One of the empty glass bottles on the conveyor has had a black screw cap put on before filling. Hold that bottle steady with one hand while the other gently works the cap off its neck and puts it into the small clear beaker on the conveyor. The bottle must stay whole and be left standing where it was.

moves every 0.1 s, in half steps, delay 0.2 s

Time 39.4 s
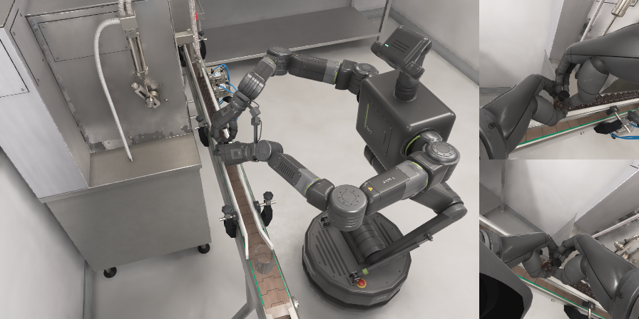C546 R480720486500600500403500475015t516533623i524563624m506562624r490540562l479539556e532690564 L480729486480559578597500525024t516470624i523433625m506430625r490457556l478458551e565700393

Rt502523491i499488496m500489495r500500497l500500498 Lt503464483
Rm500489496l500500498
Rt502521492i498489497r500501497l500500498
Rt501520492i498490497m499490496l500501498
Rt501519493i498491497m499491496
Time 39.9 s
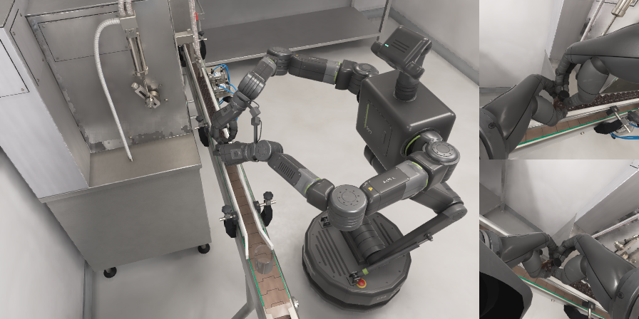C546 R480720486500600500403500475014t516533623i524562624m507561624r490540559l479540553e532690564 L480729486480559578597500525024t516470624i523433625m506430625r490457556l478458551e565699393

Rt501517494m499492497r499501499
R503496497t501516494i498492497m500493497l500501499
Rt501515495i499493498r499501499
Rr500502499
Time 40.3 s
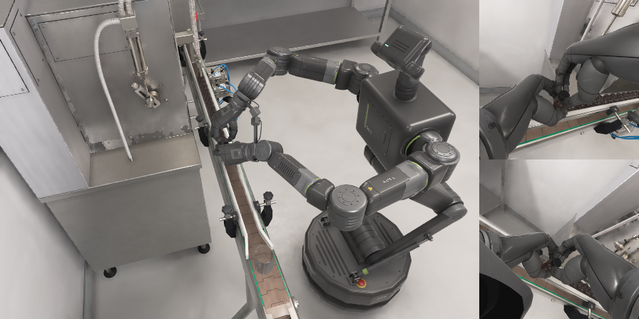C546 R480720486500600500403500475014t515533623i523563625m506561624r490541557l478541551e532690564 L480729486480559578597500525024t515470624i523433625m506430625r490457556l478458551e565699393

hold
hold
R503496497t500508498i499496499m500497499
Rt500501500i499500500m500499500r500499500
R503496497t500499500i500501500m500501500
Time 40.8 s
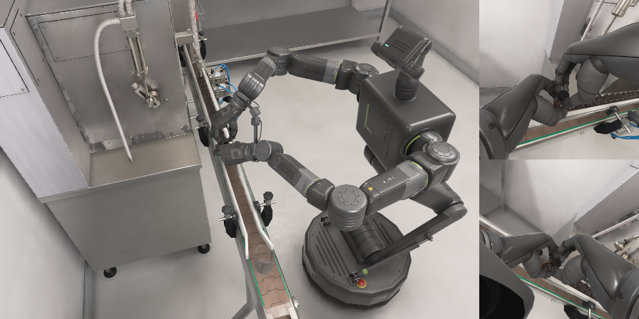C546 R480720485500600500403500475015t515532624i524563625m506562625r490543556l478542551e532690564 L480729486480559578597500525024t515470624i523433625m506430625r490457556l478458551e565699393

Rt500499500i500502500m500502500
Rt500499500i500502500m500502500
Ri500502500
Ri501500500m500501500
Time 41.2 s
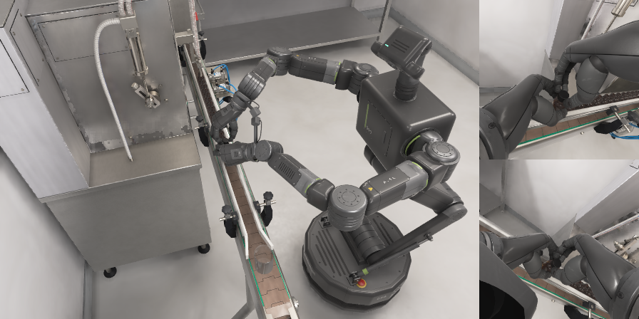C546 R480720485500600500403500475020t515530624i524565625m506564625r490542556l478542551e532690564 L480729486480559578597500525024t515470624i523433625m506430625r490457556l478458551e565700393

Rt500503500i500497500m500497500r500498510l501497509
hold
Ri499496500
Rt500507498i499499500m500498499l500500502
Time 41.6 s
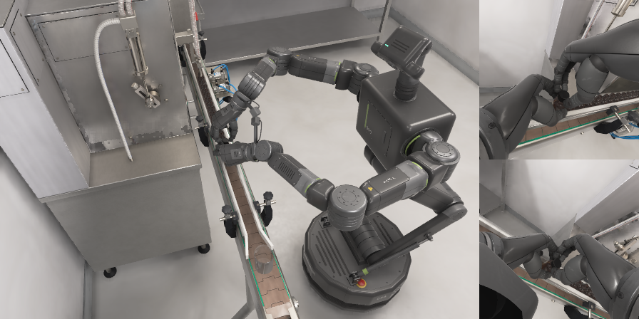C546 R480720485500600500403500474018t515530624i524563625m506563625r490540563l479539557e532690564 L480729486480559578597500525024t515470624i523433625m506430625r490457556l478458551e565700393

Rt502520493i499493498m500492496r500501498l500501498
Rt503531487i498488495m499486493r500500497l501500497
Rt503527489m499487494l501500497
Rt502519493i499491497m500490496r500500497l501500497
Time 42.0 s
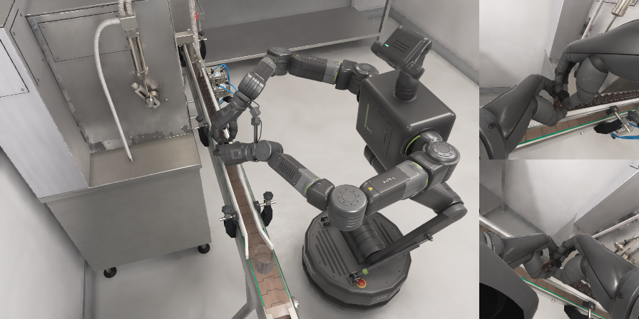C546 R480720485500600500403500474014t515533624i523561625m505562625r490540563l479539557e532690564 L480729486480559578597500525024t515470624i523433625m506430625r490457556l478458551e564700393

Rt502516495i499494498m501491497r500500497
Rt502515495m501492497l500500498
Rt501515495i499495498r500500497l500500498
Rt501517494i499493498m499491496l500500498
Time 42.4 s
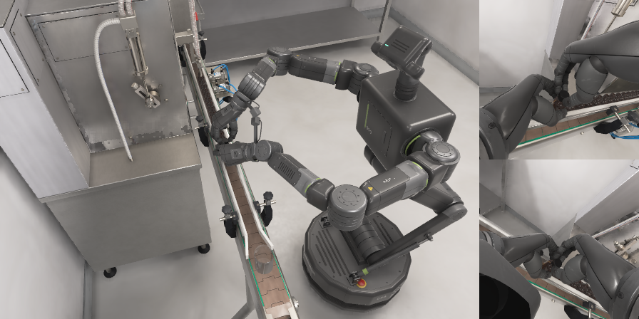C546 R480720485500600500403500474014t515533624i524562625m506562625r490540560l479539555e532690564 L480729486480559578597500525024t515470624i523433625m506430625r490457556l478458551e564699394

R504496499500498500500t502524491i498489497m499487495r500501497l500501498
R508496501500494500500t502525490m499487494
R508498501500490500500i498489496m500486494l500501499
R509498499500490500500i498488496r499501499l500501499
R511498500500490500500t503528488i498486495m500484493
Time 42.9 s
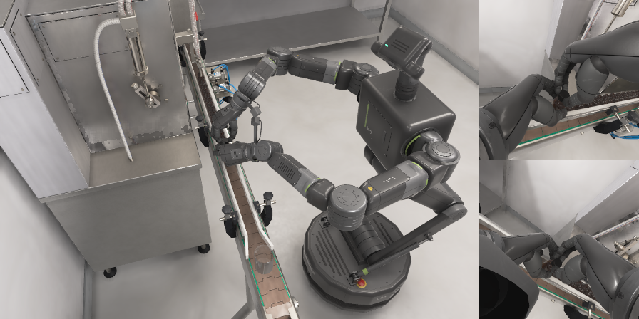C546 R480720486500600500404500471013t515534624i524562625m506563625r490541557l479540552e532690565 L480729486480559578597500525024t515470624i523433625m506430625r490457556l478458551e565699393

R513496500500490500500t503531485i497484494m499482491l500501499
R513498500500488500500t503534483i497482493m499480490r500501499
R513498500501490498500
R511498500501494498500t502532484m500479489r500502499
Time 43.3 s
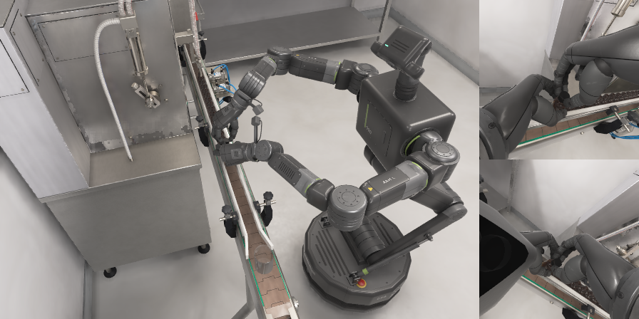C546 R481720486499600500406499466013t517535623i524562625m505563625r490542557l478541551e533691567 L480729486480559578597500525024t514471624i523434625m506430625r490457556l478458551e565700393

hold
R509498499501498498500
Rt502531484i495484493m504477488
hold
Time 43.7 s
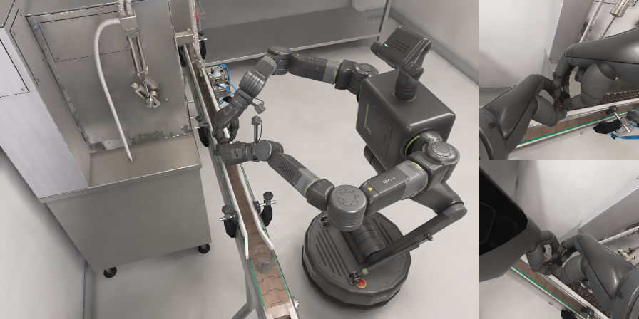C546 R482720486499600500408499462009t516537623i525559624m500563625r490543556l478542551e533691567 L480729486480559578597500525024t513471624i523434625m506430625r490457556l478458551e565700393

R506498500501492498500e502498505
R508498501501476498500e505498510
R508498501500474500500 Lt507463483m499518494
R508498501500484500500
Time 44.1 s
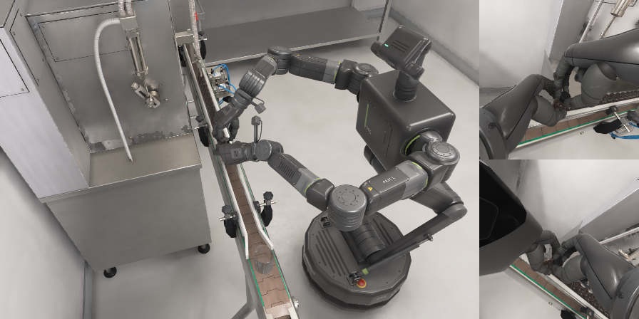C546 R482720486499600500409499458010t515537623i524560625m502564625r490543556l478542551e533690569 L480729486480559578597500525024t513471624i523434625m506430625r490457556l478458551e565699393

R509498499501494498500t501530485i496481492m503475487
hold
Rt500530485m503477488
R509498499501496498500
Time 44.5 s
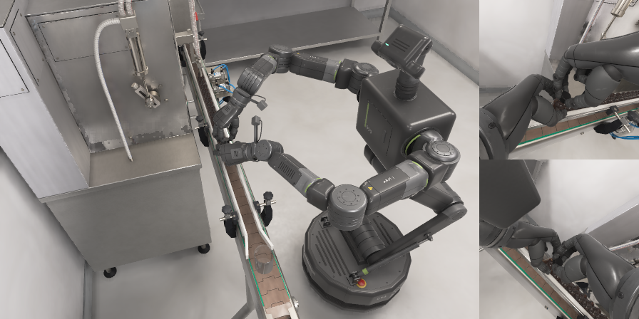C546 R482719486499600500414499450011t516538623i523561625m502564626r490543556l478542551e534691570 L480729486479559578597500525024t514471624i523434625m505431625r490457556l478458551e565699394

R509498499501484498500
R509498499501472498500
R509498499501476498500t499529486m503476488
hold
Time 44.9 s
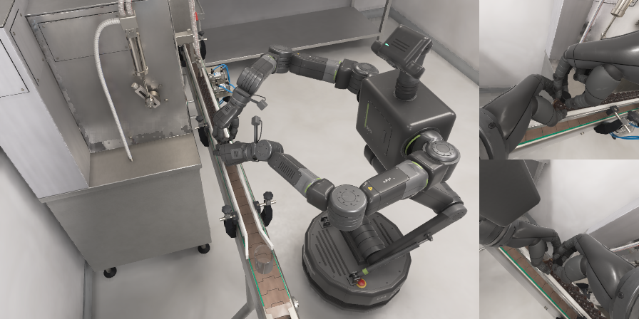C546 R482720486499600500417499444011t516538623i523562625m502564626r490543556l478542551e534692570 L480729486479559578597500525024t514471624i523434625m505431625r490457556l478458551e565699393

hold
Li498518494m500516495
Rt497529485i498479491m503475487
R509498499499494496500
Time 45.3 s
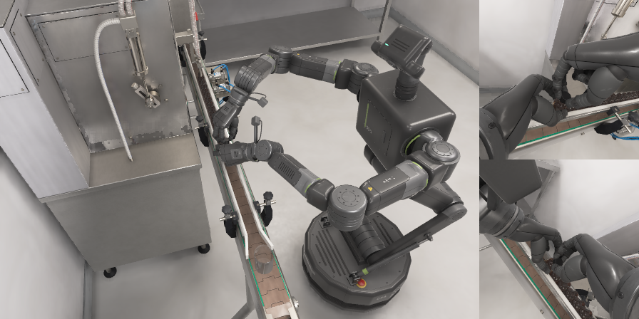C546 R482719486498600500421499438011t517538623i523562625m502564626r490543556l478542551e534692571 L480729486479559578597501525024t515472624i523435625m505431625r490457556l478458551e565699393

R509500499501484496500
R511500500501482498500t496529486
R511500500501488498500
hold
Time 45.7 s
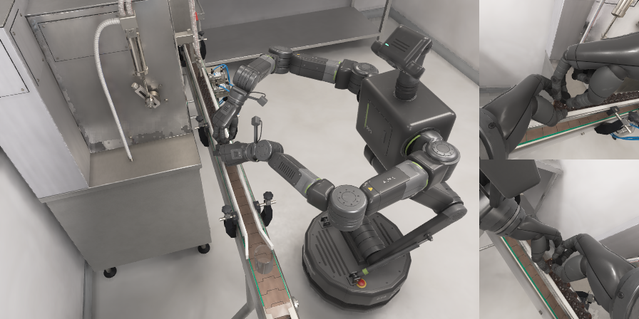C546 R482719486498600500426499433010t517538623i526561625m503564626r490543556l478542551e534693571 L480729486479559578597500526024t515472624i524435625m506431625r490457556l478458551e565699393

hold
R510500497501488496500
R510500497501480498500
R509500499501482498500t495528485i494480491m502475486
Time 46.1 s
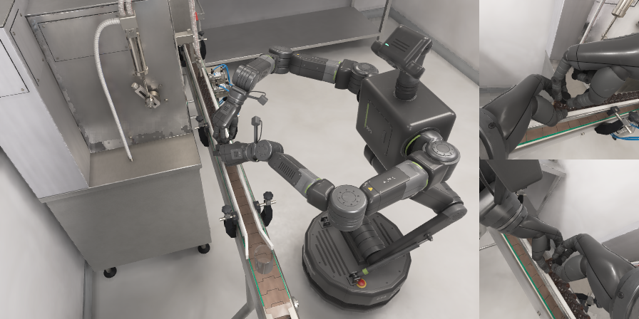C546 R482719486499600500429499429010t517538623i526561625m503564626r490543556l478542551e534693571 L480729485479559578597501526024t515472624i523435625m505431625r490457556l478458551e565699393

R511500500
hold
Rt494528486i493478491m501476487
Lt504461482i498516494m500514496
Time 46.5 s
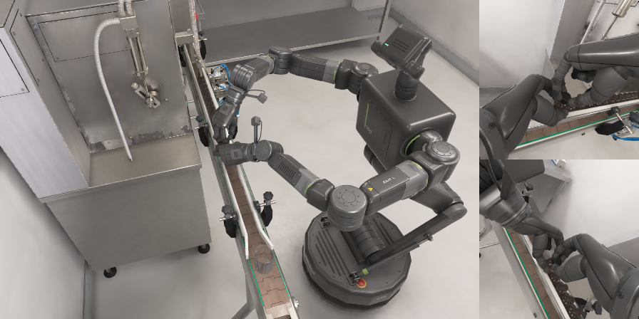C546 R481719487498600500432499426011t517538623i527561625m505565626r490543556l478542551e534693571 L480729485479559578597501526024t516472624i523436625m505432624r490457556l478458551e565699393

R511500498499490496500
R506498500501482498500i497480491m505472484
R504500501501482498500
Ri498479491m505474485
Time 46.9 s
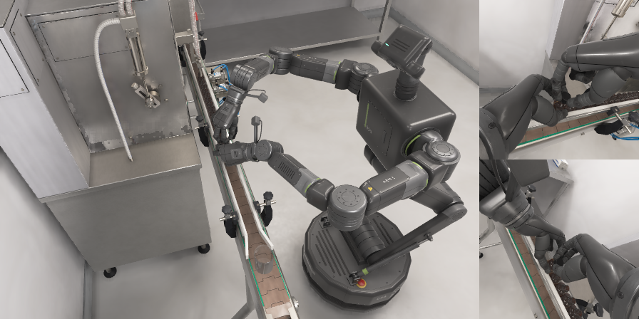C546 R482719486499600500437499423010t515538623i522562625m499563625r490543556l478542551e534694571 L480729486479559578597501526024t515472624i524435625m506431624r490457556l478458551e565699394

Rt495527486m504475486
hold
hold
R511498500501486498500
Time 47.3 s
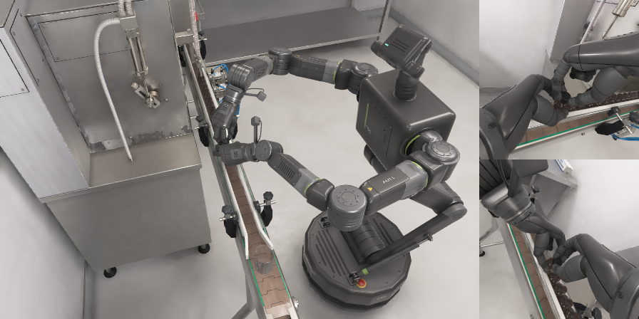C546 R482719486499600500439499421010t516538623i524563625m502564626r490543556l478542551e534694571 L480729486479559578597500526024t516472624i524435625m505432624r490457556l478458551e565699393

R509498499501478498500
R509500499501482496500
Lt503461481
hold
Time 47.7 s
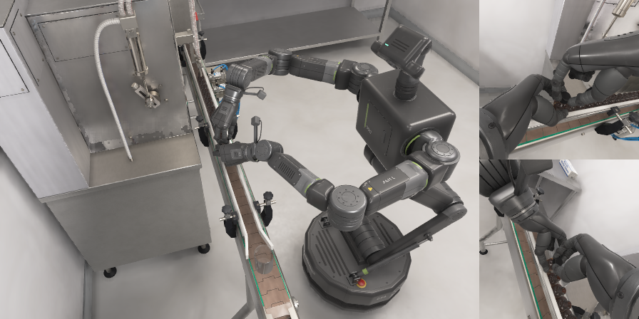C546 R482719487499600500446499416010t516538623i524563625m501564626r490543556l478542551e534695571 L480729486479559578597500526024t516472624i524435625m505432624r490457556l478458551e565699393

R510500497499496497500
hold
Rt493527486i496476490
R511500500501492498500
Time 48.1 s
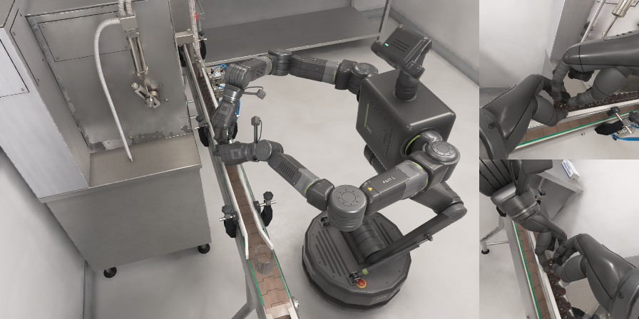C546 R482719487499600499447499415010t516538623i524563625m501564626r490543556l478542551e534695571 L480729486479559578597500526024t516472624i524435625m505432624r490457556l478458551e565699393

R511500500501482498500
R511500500501480498500
hold
hold
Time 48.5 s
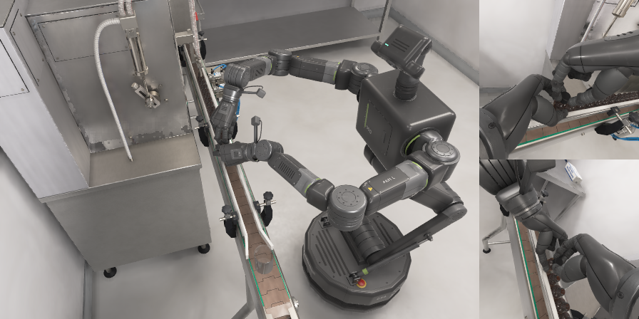C546 R482719487498600499454499411010t516538623i523564626m501564626r490543556l478542551e534695570 L480729486479559578597500526024t516472624i524435625m505432624r490457556l478458551e565699393

hold
R511500498501486496500
R511500498501478496500
R512500496501482496500
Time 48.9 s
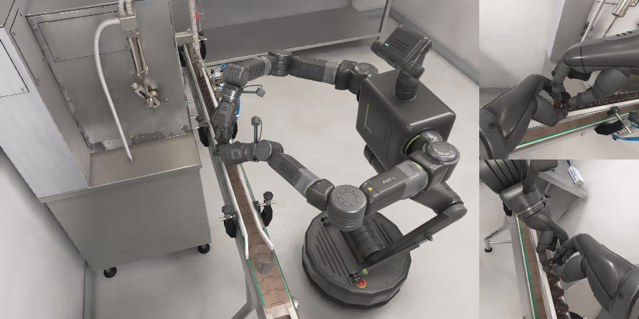C546 R482719487498600500456499410010t516539623i523564626m501564626r490543556l478542551e534696570 L480729486479559578597501526024t515472624i524435625m505432624r490457556l478458551e565699393

hold
Rt503528487i498483492m503473486
Rt513528489i500494497m501470484
Rt518528489i501506503m499469483 Lt504463483i497519494m500518494
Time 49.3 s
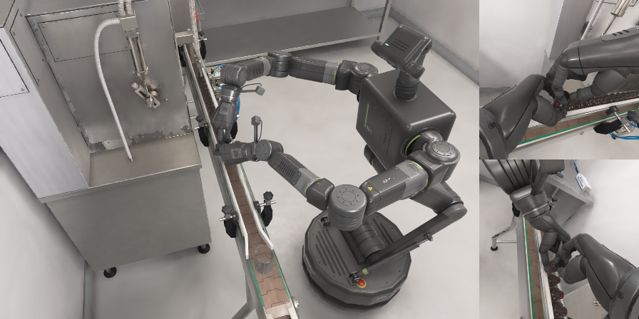C546 R483719486499600500463499407003t498538620i520544618m505567626r490543556l478542551e533696569 L480729486480559578597500525024t514470623i524434625m506430625r490457556l478458551e565699394

R501500503501492498500t510514496i500504502m498483493
R497498501501476498500t499499500i500501500m498499500
R494498500500464500500i500499500e490498475
R490500499500462500500i500499500
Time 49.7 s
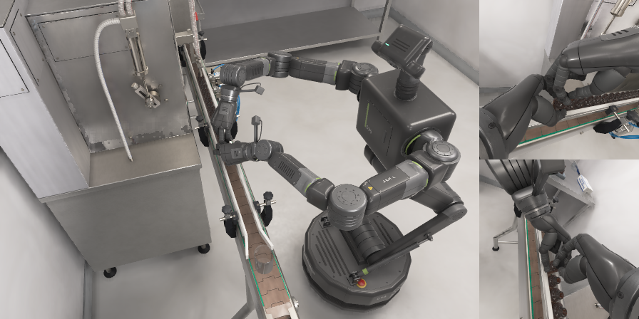C546 R483719486500600499470499405004t499538621i520545618m507568627r490543556l478542551e533697568 L480729486480559578597500525024t513470623i524434626m506429626r490457556l478458551e565699394

R490498499502460501500
R490498499502460501500 Lt505465483i497521492m499519493
R494498498500468500500t501502499
R496500499500484500500t501503499m499497499
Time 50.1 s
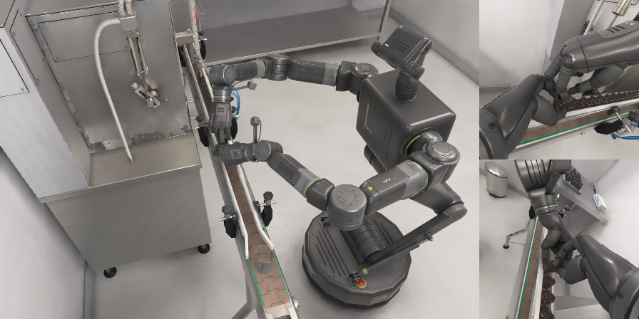C546 R480719486500600500497500400005t497536621i521544618m506569627r490543556l478542551e530696561 L480729486480559578597500525023t515469623i524432626m506429626r490457556l478458551e564699394

R500500500m499496499
Rt501503499
Rt501504499i500501500
Rt501500500i499505501m500499499
